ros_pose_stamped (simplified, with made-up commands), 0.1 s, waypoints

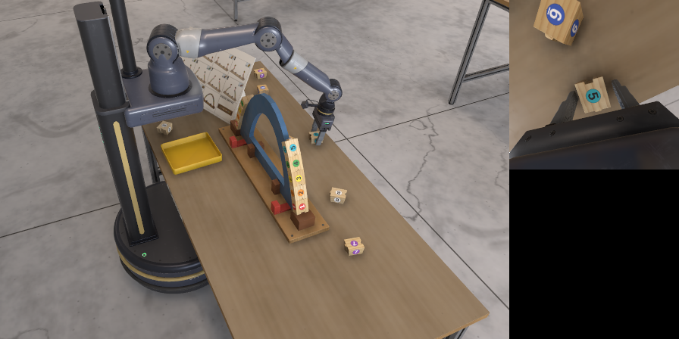R 591 -220 18, -18 4 -98, 22 98 0, 66. Base. Camera -215 -1501 1170, 29 69 -67, 93 -38 1
pose: {position: {x: 0.5906, y: -0.2203, z: 0.0180}, orientation: {x: -0.108, y: -0.990, z: -0.010, w: 0.091}}
gripper: {position: 0.0662}
base: {forward: 0.0000, left: 0.0000, turn_left: 0.000}

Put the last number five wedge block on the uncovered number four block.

pose: {position: {x: 0.5907, y: -0.2209, z: 0.0184}, orientation: {x: -0.105, y: -0.991, z: -0.011, w: 0.086}}
gripper: {position: 0.0220}
base: {forward: 0.0002, left: 0.0004, turn_left: 0.000}
